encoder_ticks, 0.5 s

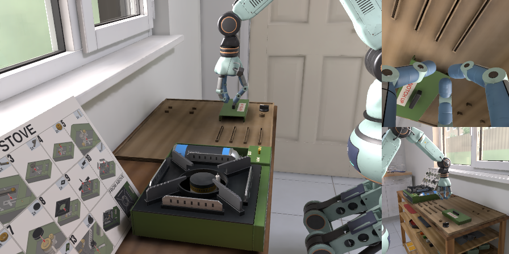R joints -3 16 104 0 49 3, 451 27 112, 1 1 -100, 100 0 1, 16, tips 0 -23 144, 11 7 142, -11 6 141. Torso joints 167. Base. Camera 292 1243 497, 22 -90 -37, -97 -22 -3
2011,2226,3233,2043,2603,2086,16,0,-23,144,11,7,142,-11,6,141,167,0,0,2048

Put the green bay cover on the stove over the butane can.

2180,2264,3207,2085,2594,1890,38,0,-27,146,23,14,147,-23,14,147,167,0,0,2048
